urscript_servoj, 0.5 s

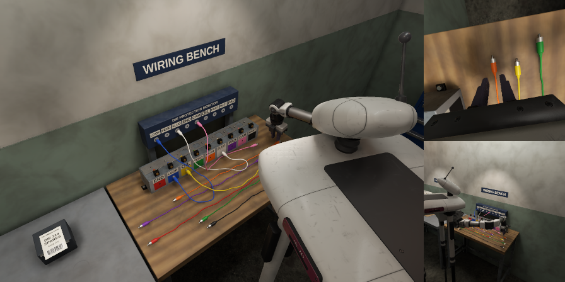R joints 61 99 -99 89 -90 82 93, 795 -194 922, 7 -15 -99, -90 -44 0, 24. Torso joints 656. Base. Camera -212 439 1872, 73 -19 -65, -26 -97 -1
servoj([1.0575, 1.7312, -1.7199, 1.5588, -1.5770, 1.4323, 1.6152])
rq_move(199)
set_torso([0.656])
set_base([0.000, 0.000, 0.0000])

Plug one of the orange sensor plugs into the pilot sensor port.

servoj([1.0397, 1.6767, -1.7728, 1.4959, -1.6174, 1.3933, 1.6641])
set_base([0.000, 0.000, 0.0003])
